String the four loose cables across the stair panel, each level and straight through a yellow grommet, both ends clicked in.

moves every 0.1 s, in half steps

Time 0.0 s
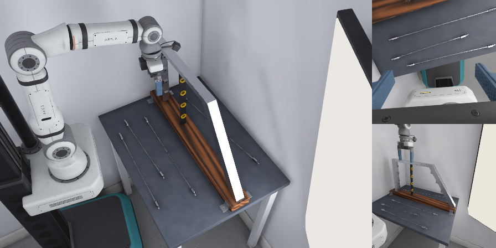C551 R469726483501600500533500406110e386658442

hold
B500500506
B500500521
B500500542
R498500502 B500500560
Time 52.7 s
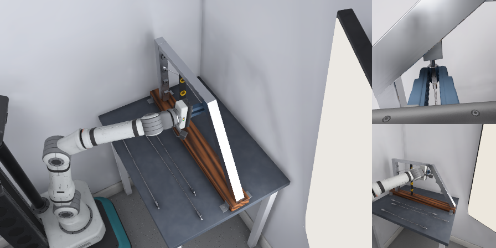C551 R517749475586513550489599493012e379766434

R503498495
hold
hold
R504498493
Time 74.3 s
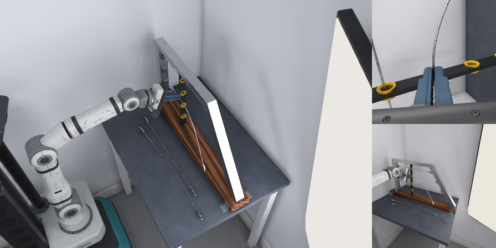C551 R490765504582538544467593482003e364765433

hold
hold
R512498482
R523498462
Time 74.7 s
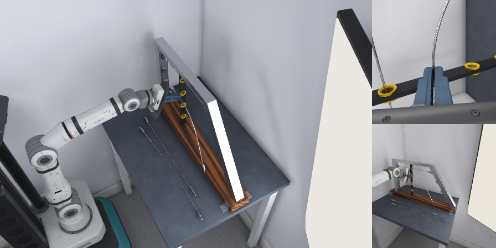C551 R492764502582538544467593482003e364765433

R536500440502500500500
R544500430504502501500
R552504429
R553508444
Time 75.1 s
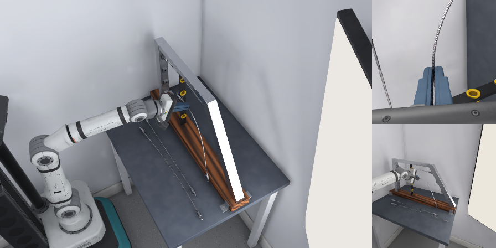C551 R501765488582537544466593484003e367765434

R553514475
R546516504
R525514524
R502506529502500498500
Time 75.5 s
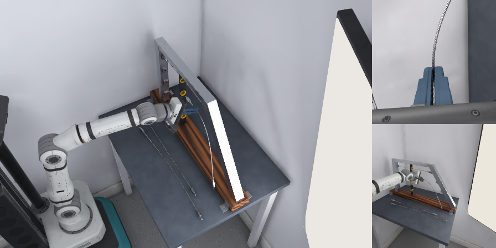C551 R508768489582537544466593484003e374765436

R488498528
R486498526
R484500525
R485500523
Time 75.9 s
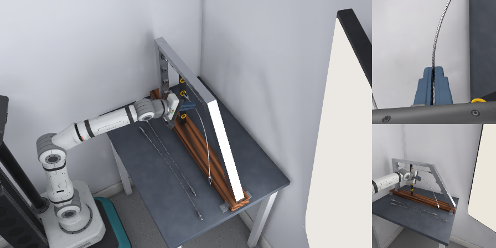C551 R505768494582537544467593485003e373765436

R487500522
R490500518
R494500511
hold
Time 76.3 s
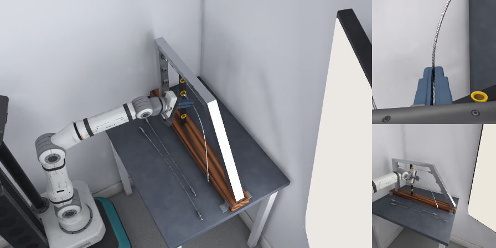C551 R503768497582537544467593485003e372765436

hold
hold
R500498500
hold
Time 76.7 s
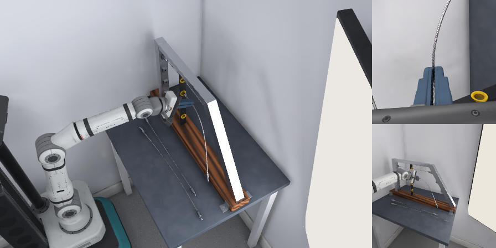C551 R503768497582537544467593485003e372765436

hold
hold
hold
R491500512
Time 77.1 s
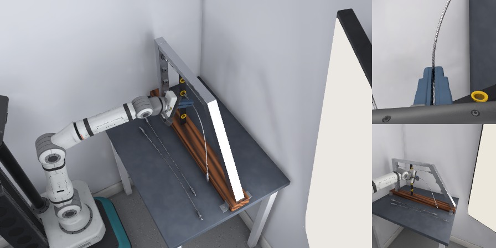C551 R503768498582537544467593485003e372765436

R484500527
R477500538
R477500540
R478498536
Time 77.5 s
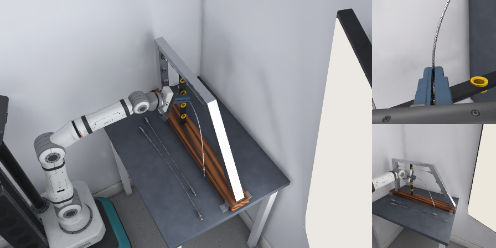C551 R499768505582537544467593485003e371765437

R483498531
R490500516
R496500507
hold
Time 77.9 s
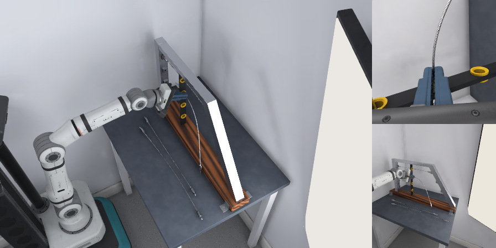C551 R497768508582537544467593485003e371765437

hold
R500500498498500500500
hold
hold
